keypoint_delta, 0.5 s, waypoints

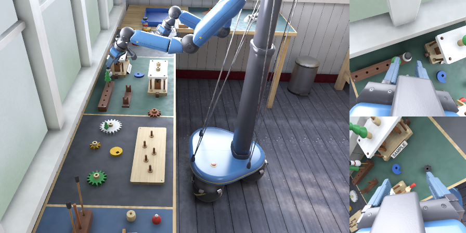R -89 780 1800, -49 87 -7, 44 32 84, 94. L -321 787 1549, -47 84 27, 50 0 87, 42. Base. Camera 1774, 2 59 80, 100 -3 0

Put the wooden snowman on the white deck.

R500499500500500500500500500 L474547515501499500500499501 B500500500
